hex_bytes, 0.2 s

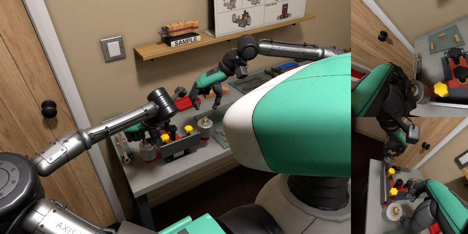R 81 429 603, 0 100 1, -99 0 15, 40, tips 15 19 124, 24 74 125, 6 74 126, -10 40 66, -21 39 59. L -119 490 502, 1 100 1, 81 0 -59, 3, tips 17 -34 106, 18 -60 108, 6 -44 68, -10 -41 61, -22 -41 55. Base. Camera 627, -3 62 79, 100 5 0

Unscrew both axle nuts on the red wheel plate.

800800800800800800947800800800800800800800800800800800800800800800800800800800800800EB77FE8198057F47CE800800800800800800800800800800800800800
